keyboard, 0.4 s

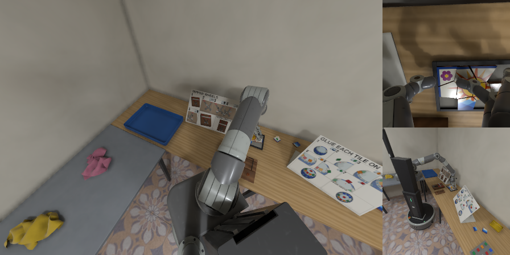R 465 897 647, -2 100 1, 86 2 -50, 42, tips 0 -34 158, 30 124 157, 0 31 160, -30 124 158. Base. Head -25 53. Camera 922, 0 79 61, 100 0 0

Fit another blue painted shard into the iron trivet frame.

> r7 s2 z4 thumb 0 -2 0 middle 0 2 0
